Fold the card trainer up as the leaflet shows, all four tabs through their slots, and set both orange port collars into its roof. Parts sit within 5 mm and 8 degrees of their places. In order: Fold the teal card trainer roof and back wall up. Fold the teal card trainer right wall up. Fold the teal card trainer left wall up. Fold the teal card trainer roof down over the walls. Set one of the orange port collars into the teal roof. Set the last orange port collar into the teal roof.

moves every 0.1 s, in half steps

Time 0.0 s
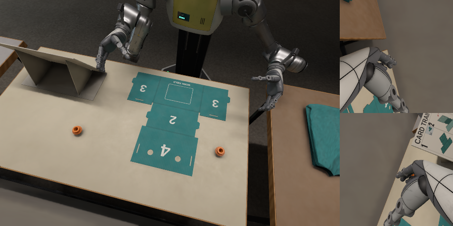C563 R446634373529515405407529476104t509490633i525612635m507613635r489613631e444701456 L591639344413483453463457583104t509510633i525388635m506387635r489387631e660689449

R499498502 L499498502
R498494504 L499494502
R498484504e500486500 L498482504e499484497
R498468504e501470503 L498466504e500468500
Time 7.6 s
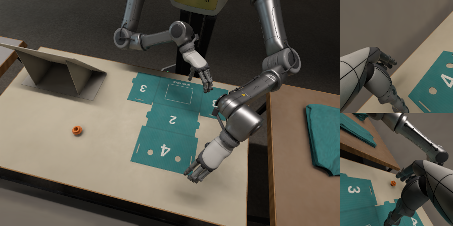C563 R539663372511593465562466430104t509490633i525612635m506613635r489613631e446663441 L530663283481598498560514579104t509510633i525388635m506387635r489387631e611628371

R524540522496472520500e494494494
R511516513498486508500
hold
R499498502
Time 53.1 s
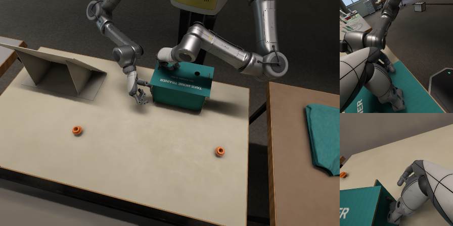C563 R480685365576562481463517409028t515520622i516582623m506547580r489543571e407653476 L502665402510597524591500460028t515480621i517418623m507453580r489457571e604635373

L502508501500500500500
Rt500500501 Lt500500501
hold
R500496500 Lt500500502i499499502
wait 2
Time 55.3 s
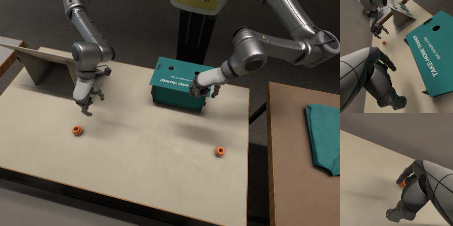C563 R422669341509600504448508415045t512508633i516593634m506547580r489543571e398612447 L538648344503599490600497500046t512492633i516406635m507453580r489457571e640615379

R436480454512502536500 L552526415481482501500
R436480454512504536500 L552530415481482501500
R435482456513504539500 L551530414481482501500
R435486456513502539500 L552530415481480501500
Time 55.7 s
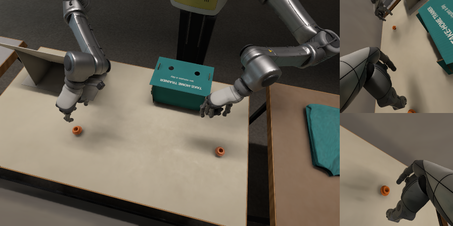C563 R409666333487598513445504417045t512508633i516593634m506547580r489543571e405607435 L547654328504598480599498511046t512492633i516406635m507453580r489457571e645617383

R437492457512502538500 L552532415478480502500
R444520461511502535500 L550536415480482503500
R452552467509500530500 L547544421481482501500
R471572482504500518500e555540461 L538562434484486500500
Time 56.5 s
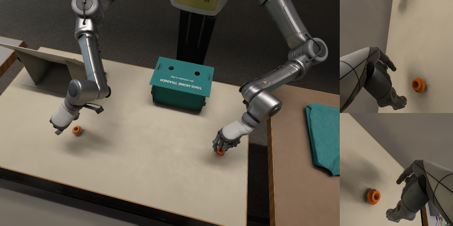C563 R394679324462590522443496418045t512508633i516593634m506547580r489543571e420613422 L562678302508593464596503529046t512492633i516406635m507453580r489457571e645629388

hold
hold
L498498504
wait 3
R499498506 L500498504
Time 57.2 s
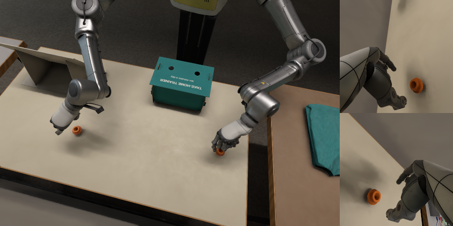C563 R394679324462590522443496418045t512508633i516593634m506547580r489543571e420613422 L562679302508593464596504529046t512492633i516406635m507453580r489457571e644631389

hold
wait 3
Lt499502500i500498500
Lt498507501i500492501
Lt498512501i501489501
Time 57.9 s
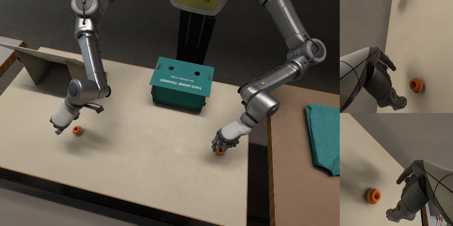C563 R394679324462590522443496418045t512508633i516593634m506547580r489543571e420613422 L562679302508593464596504529048t511493633i516405635m507453580r489457571e644631389

Lt498513500i501486499
Lt498511499
Li500494499
hold
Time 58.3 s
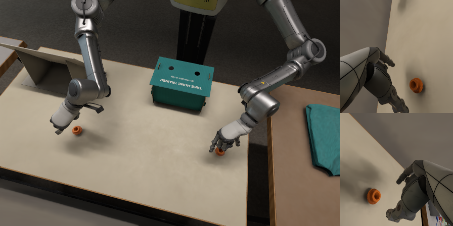C563 R394679324462590522443496418045t512508633i516593634m506547580r489543571e420613422 L562679302508593464596504529073t509510633i517388634m507453580r489457571e644631389

hold
hold
Rt500498500i500503501
Rt499492501i500509501
Rt498487501i500511501
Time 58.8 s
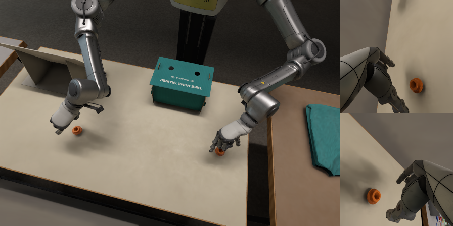C563 R394679324462590522443496418051t511505634i516598635m506547580r489543571e420613422 L562679302508593464596504529073t509510633i517389635m507453580r489457571e644631389

Rt498485500i500514499
Rt498490499
hold
hold
hold
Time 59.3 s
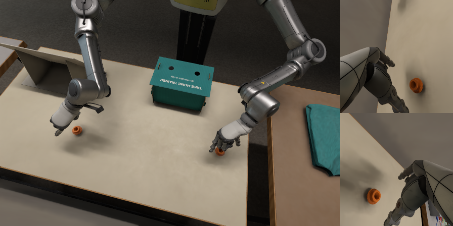C563 R394679324462590522443496418073t509490633i516612634m506547580r489543571e420613422 L562679302508593464596504529073t509510633i517389635m507453580r489457571e644631389

R505524503t500502500i500494501 L500522504t501496501i500502501
R510550503t501505500i500491501 L501548507t501493501i500505501
R509560505t501508501i500489501 L501560507t502490501i500509501
R504552502t501509500i500490500 L502554505t502490500i500510500
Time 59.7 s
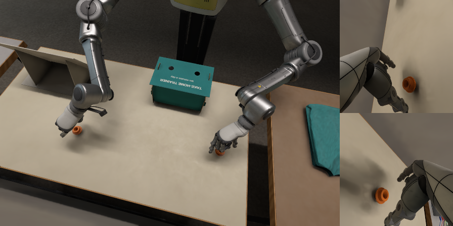C563 R396687324462590522443497418063t510496634i516602635m506547580r489543571e423618421 L562687303508593464596503529062t510503634i517395636m507453580r489457571e643635390

R502540505t502510500i500490500 L500540504t502490500i500510500
R502530505t502511500i500490500 L501528503t502491500i500509500
Rt502510500i500495500 L499512502t502490500i500510500
R501504503t501505500i500495500 Lt500498500i500501500
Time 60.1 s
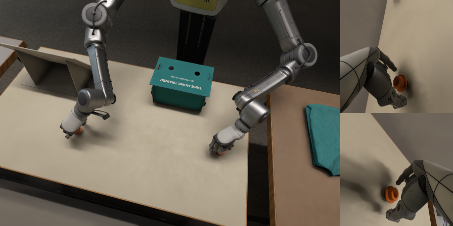C563 R396694324462590522443496418044t512509634i516590635m506547580r489543571e427622421 L562694303508593464596504529043t512491634i517408636m507453580r489457571e642638391

Rt501504500i500496500 Lt500488499i500511499m500500498r500500498
Rt501504500 Lt500500499i500501500m500500501r501500500
Lt500498500i499503500m500500501r500500501
Rt500499500i500499500 Lt500494500i500508499m500500501r500499500
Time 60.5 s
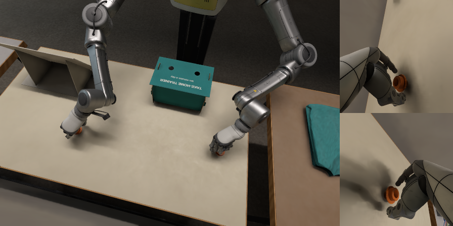C563 R396694324462590522443496418037t513514634i516587635m506547580r489543571e427622421 L562694303508593464596504529037t513486634i516413636m507453580r490457571e642638391

Rt500503500i501494500r500500499 Lt500500501i500502500r500500501
Rt500501500i500497500r500500501 Lt500499500i500503500
Rt501503500i500495500r500500501 Lt501498500i500503500
Rt500503500i499495500 Lt501497500i500506500
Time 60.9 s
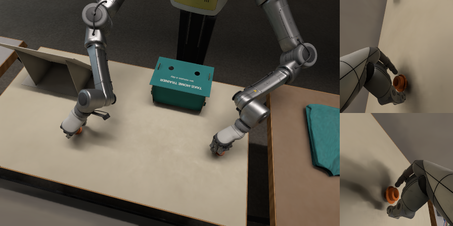C563 R396694324462590522443496418033t513515634i517582636m506547580r489543572e427622421 L562694303508593464596504529031t513483634i516418636m507453580r490457572e642638391

Lt501496500i500505500
Rt501503500i500495500 Lt501496500i500505500r500500499
Rt501503500i500494500 Lt501496500i500505500
Rt501504500i500494500 Lt501496500i500505500
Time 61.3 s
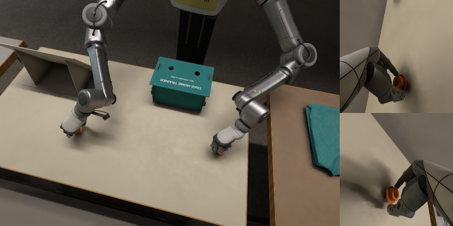C563 R396694324462590522443496418026t513519634i516576636m506546579r489543572e427622421 L562694303508593464596504529023t514478634i517425636m507453580r490457571e642638391

Rt501504501i500494500 Lt501496500i500505500
Rt501504501i500494500 Lt501496500i500506500
Rt501504500i500494500 Lt501496500i500506500
Rt501506500i500493500 Lt501496500i500502499
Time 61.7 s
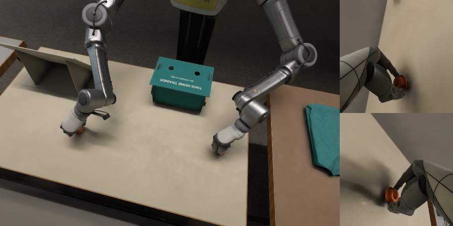C563 R396694324462590522443496418019t514523635i516570636m506546579r489543572e427622421 L562693303508593464596504529017t514475634i516430636m507453580r490457571e642638391

R500498504t501506500i500495500 Lt500496499i500506498
Rt500503500i500495499 Lt501489497i502512496m500500497r500499498
Rt501509498i502488496m500500499r500500498 Lt501482495i503519494r500500497
Rt501516496i503482494m501500497r500500497 Lt501481495i503519494m500500496r500500497
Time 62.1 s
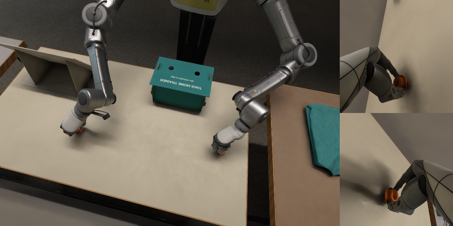C563 R396694324462590522443496418016t514525635i516568636m506547579r489543571e427622421 L562694303508593464596504529015t515473634i517431635m507453578r489456569e642638391

Rt502521494i504480493m500500496r500500497 Lt501488497i502513496m500500497r500500497
Rt501518496i502484495r500500497 Lt500493499i501508498m500500497r500500497
Rt501511498i501490497m500500497r500500497 Lt500492499m500500497r500500497
Rt501509498i501491497m500500497r500500497 Lt500492499m500500497r500500497
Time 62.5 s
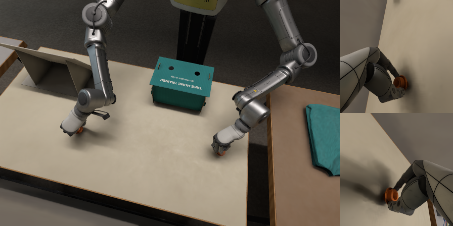C563 R396694324462590522443496418015t514525634i517567636m507547576r489543568e427622421 L562694303508593464596504529015t515474634i517431635m507453574r490456566e642638391

Rt501509498m500500497r500500497 Lt501491498m500500497r500499497
Rt501510498m500500497r500501497
R499496502t501510498i501491498m500500497r500501497 L499496502t501492498m500500497r500499498
R501488503 L499488502
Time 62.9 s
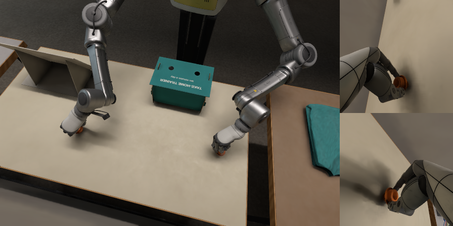C563 R396694324462590522443496418016t514525634i517567636m507547571r489544563e427622421 L562693303508593464596504529015t515474634i517431635m507453571r489455562e642638391

R501474503t501510498m500501497r500501498 L499474502t501492499m500499498r499499498
R504440505e482466495 L498438504
R512408507500498500500e469450504 L494404508
R526392516500494500500t501511498i501490497m500501499r500501499e457442513 L480392521500496500500t501491498i501509498m500499499r500499500
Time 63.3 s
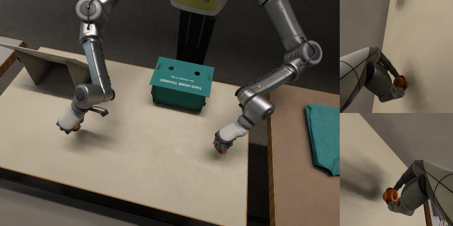C563 R397683324462590521444496417016t514525634i517567636m507548568r489545561e421616422 L562682303508593463596504529016t515474634i517431635m507452569r489454560e644633390

R538400531502488501500t501513497i501488496e449448527 L461402536500494500500t501489497i501511497
R552416548503482499500t502515497i502486496e444452536 L440422549500492500500t501487497i502513496
R562434562503476499500t502517496i503485495e443462547 L425442560500490500500t501485496i502515495
R570444569501474498500t502518496i503483494e448470551 L414454568500490500500t501483496i502516495
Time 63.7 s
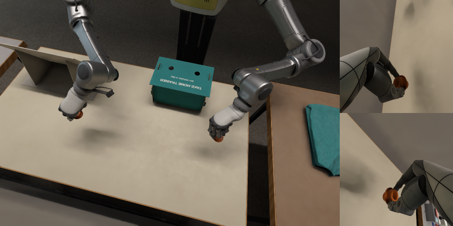C563 R407666333459590516455495411016t514525634i517567636m507549568r489546561e408606431 L551666312509593464594504534016t515473634i517432635m507451568r489454561e642631387

R571450572501472498500t502520495i503481493e456470544 L413458569500490500500t501481495i502518494
R571452574503472499500t502520495 L415460570500488500500t501482495i503518494
R571452574503472499500t502520495 L416460568501488498500t501482495
R572450573503472499500t502520495 L416460568501488498500t501482495
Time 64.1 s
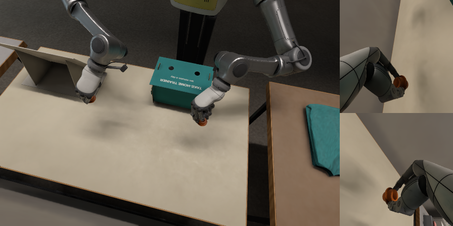C563 R422656347456590507474495404016t514525634i518567636m507549568r489546561e399600441 L533658326512593465591504542015t515473634i516432635m507451568r489454561e630636382

R571452572503472499500t502520495 L416460568500490500500t501482495
R564458563504476497500e481472526 L415460570500490500500t501482495
R550466551504480497500 L416460568500490500500t501482495
R528482528 L429464557500490500500t501482495
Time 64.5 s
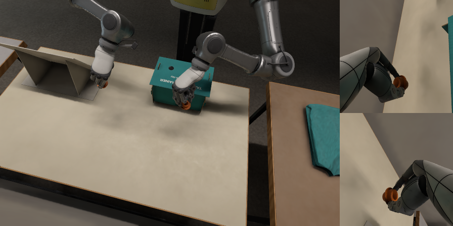C563 R433648358456590500490495401016t514525634i518567636m507549568r489546561e395595447 L518651339515593465588504548015t515473634i516432635m507451568r489454561e611638376

R512492511 L443472547500492500500t501482495
R504498502500500500500t503517496i501485495 L467484528t501482495
R502498501500500500500t502511498i500490497r500501499 Lt501482495
Rt502510498i500492498 Lt500485496i502515495
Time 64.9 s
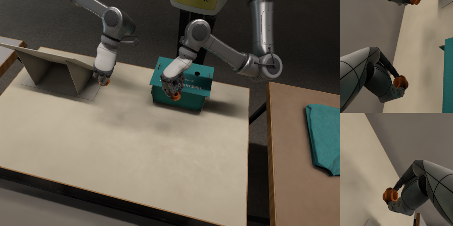C563 R435647360456590500493496400016t514525634i517567636m507549568r489546560e395595448 L508646346516593466585504552015t515473634i516432635m507451568r489454561e601637374

Lt500491498i502510497r500500499
L504498502t499493499i501508498
Rt502509498 Lt499492499
R502498501 L504498502t500492498
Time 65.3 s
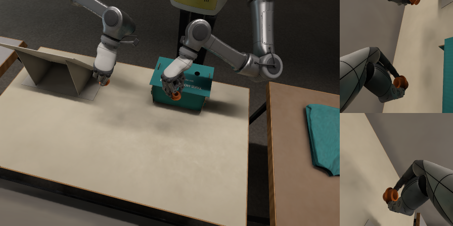C563 R435647360456590500493496400016t514525634i516568636m507549568r489547560e395594448 L508646346516593466585504552016t515474634i517432635m507451568r489454560e601637374

L504498500t500491498r500500501
R504496500 Lt500491498
Lt499492498
R502498501 Lt499492498
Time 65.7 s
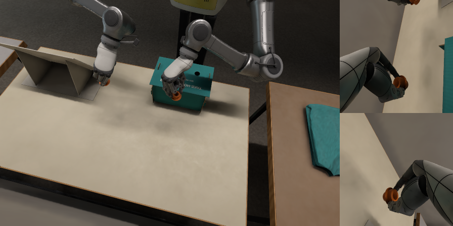C563 R436647360456590500493496400017t514525634i517568636m507549568r489547560e395594447 L508646346516593466585504552016t515474634i516431635m507451568r489454561e601637374

Lt499492498
Lt499491498 B496500501
Lt499491499 B486500504
Lt499492499 B471500509
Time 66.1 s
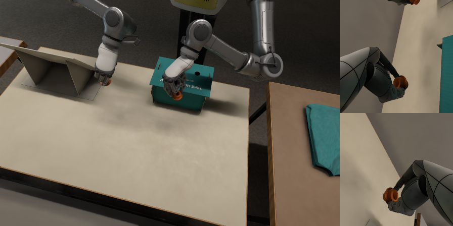C563 R437648362456590500494497400017t514525634i517568636m507549568r489547560e396594449 L510647348517593467585504553016t515474634i516431635m507451568r489454561e602637377

L506494510t499492498 B456501514
Lt499491498 B446501517
Lt499491498 B440500518
Lt499492498 B439500518
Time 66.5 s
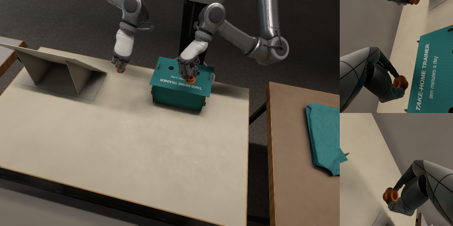C563 R450646377456590497498496400017t514525634i517568636m507549568r489547560e405594462 L524646367518593467583504556016t515474634i516431635m507451568r489454561e615638399

Lt499492498 B443500517
Lt499492498 B452501515
Lt499491498 B465501511
Lt499491498 B480500506
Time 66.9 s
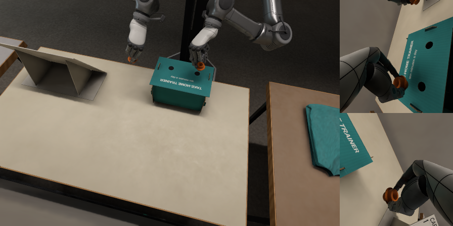C563 R461646393456590495502496400017t514525634i517568636m507549568r489547560e413595475 L535646386519593467580504559016t515474634i516431635m507451568r489454561e625638421

Lt499491498
Lt499492498
Lt499492498
Lt499492499
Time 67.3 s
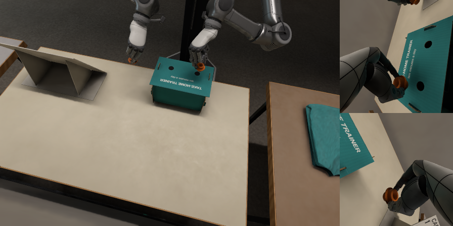C563 R462647393457590496502497400017t514525634i517568636m507549568r489547560e413595476 L536647386519593468580504560016t515474634i516431635m507451568r489454561e626638423

Lt499491499
Lt499491498
Lt499491498
Lt499491498
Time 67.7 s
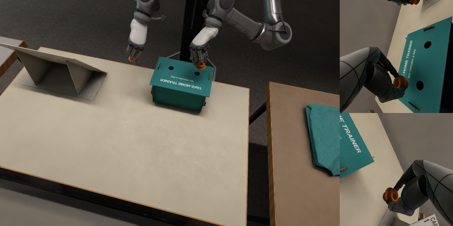C563 R462647394456590495502496400017t514525634i517568636m507549568r489547560e413594476 L536646387519593468580504560016t515474634i516431635m507451568r489454561e626638424

Lt499492498
Lt499492498
L503500504t499492498
L502512505504500505500t499491498
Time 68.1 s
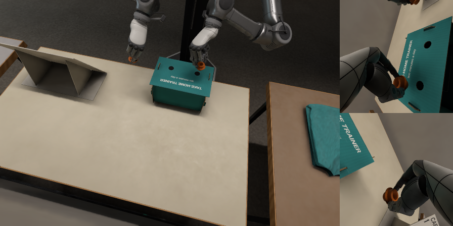C563 R462647393456590496502496400017t514525634i517568636m507549568r489547560e413594476 L536646387519593468580504560016t515474634i516431635m507451568r489454561e626638423

L500526509511500508500t499491498
L500534509515500510500t499491498
L500534509515500510500t499491498
L503530504518500514500t498492498
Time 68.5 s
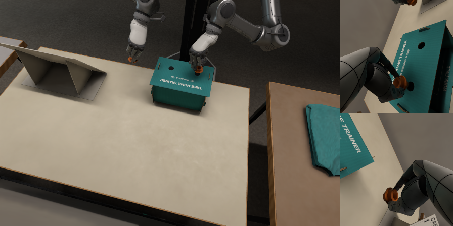C563 R462647393456590496502496400017t514525634i517568636m507549568r489547560e413594476 L535653388513596476580504560016t515474634i516431635m507451568r489454561e628642427

L505524498522500518500t498492498
L506518497518500514500t499491498
L505510498510500507500t498491498
L502506501t498491498
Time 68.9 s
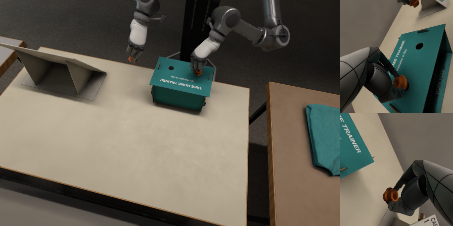C563 R462647393456590496502496400017t514525634i517568636m507549568r489547560e413594476 L536658388504599488580504560016t515474634i516431635m507451568r489454561e631645430

L502502501t498491498
L503500499t498491498
L506498497t498491498
L507500495t498491498
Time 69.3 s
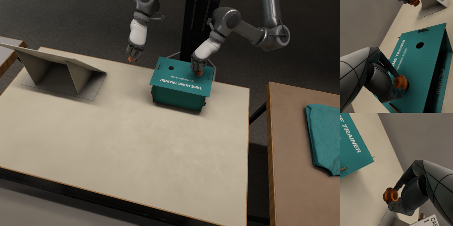C563 R462647393456590496502496400017t514525634i517568636m507549568r489547560e413594476 L536658387504599488580504561016t515474634i516431635m507451568r489454561e631646430

L506500497t498491498
L503500499t498491498
Lt498491498
Lt498491498
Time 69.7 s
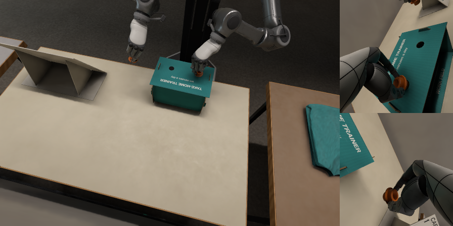C563 R462647393456590496502496400017t514525634i517568636m507549568r489547560e413594476 L537658387504599488580504561016t515474634i516431635m507451568r489454561e632646430

Lt498491498
L501498503498500499500t498491498
L497500505489500492500t498491498
L493504512478500486500t498491498
L492506514475500482500t498491498
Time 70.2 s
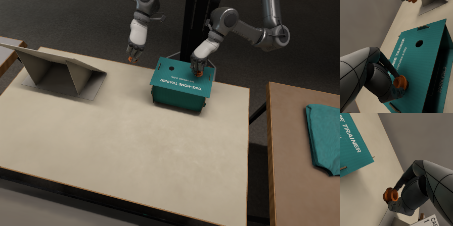C563 R462647393456590496502496400017t514525634i517568636m507549568r489547560e413594476 L536659387508598483580504560016t515474634i516431635m507451568r489454561e630646430

L492506514475500482500t498491498
L493508512479500484500t498489498i502511497
L495510509t498487497i502513496
L500510504t498487498i502512497
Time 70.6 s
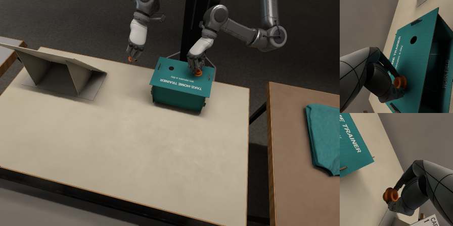C563 R462647393456590496502496400017t514525634i517568636m507549568r489547560e413594476 L535661389519593468580504560016t515474634i517432635m507451568r489454561e627646429

L502510501t498489498i501510498r500500499
L504510502t498492498i501507498
Lt498492498i501508498
Lt498490498i502510497
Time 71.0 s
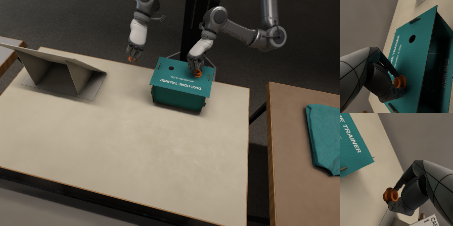C563 R462647393456590496502496400017t514525634i517568636m507549568r489547560e413594476 L535662389519593468580504560016t515473634i517431636m507451568r489454560e627647430

Lt498488497i502512496
Lt498486497i502514496
Lt499488497i502512496
Lt500496499i501504499
L502502501t500501500i500499500
hold
L501500503t500501500i500499500
Lt500501500i500499500
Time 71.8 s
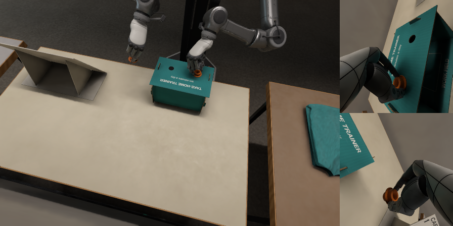C563 R462647393456590496502496400017t514525634i517568636m507549568r489547560e413595476 L535662389519593468580504560018t514475634i517430635m507451568r489454560e627647430

L502498501t500503500i500497500
L502494501t499507500i500491500m500501503r500501503
L504484502t498511500i500487500m500501506r500503506
L508454498503500504500t498511500i499487500m500500506r500502508
